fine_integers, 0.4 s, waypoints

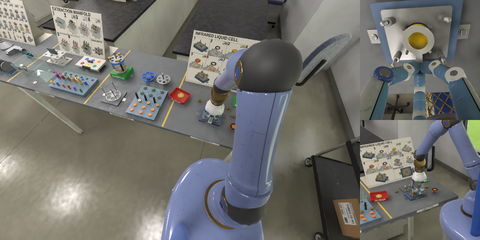R 445 76 47, -1 1 -100, -65 -76 0, 2, tips 0 -8 146, 7 4 146, -9 5 146. Base. Camera 8 164 702, 52 10 -85, 18 -98 0
44489,7617,4707,-29410,10913,135,171,0,-817,14610,680,435,14585,-921,469,14628,0,0,0

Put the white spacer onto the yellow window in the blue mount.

44497,7597,4680,-29403,10909,149,670,0,-1067,14560,880,534,14585,-1220,608,14640,22,11,0
